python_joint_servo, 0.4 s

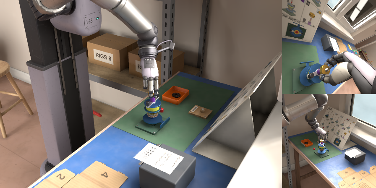R joints 118 17 44 116 77 77 -32, 448 -82 133, 0 0 -100, 60 -80 0, 23, tips 12 20 104, 20 55 105, 4 55 106, -8 36 47. Torso joints 744. Base. Camera 932 -831 652, -50 70 -51, 82 57 -1
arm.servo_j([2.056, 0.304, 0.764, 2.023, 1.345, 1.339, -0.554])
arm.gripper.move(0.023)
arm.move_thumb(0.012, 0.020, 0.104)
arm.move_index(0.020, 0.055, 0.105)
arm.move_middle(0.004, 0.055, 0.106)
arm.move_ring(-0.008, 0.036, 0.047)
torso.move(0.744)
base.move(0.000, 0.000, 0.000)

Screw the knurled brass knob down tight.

arm.servo_j([2.188, 0.498, 0.581, 2.238, 0.814, 0.916, -1.036])
arm.gripper.move(0.033)
arm.move_thumb(0.013, 0.014, 0.105)
arm.move_index(0.021, 0.062, 0.105)
arm.move_middle(0.004, 0.062, 0.106)
arm.move_ring(-0.008, 0.035, 0.047)
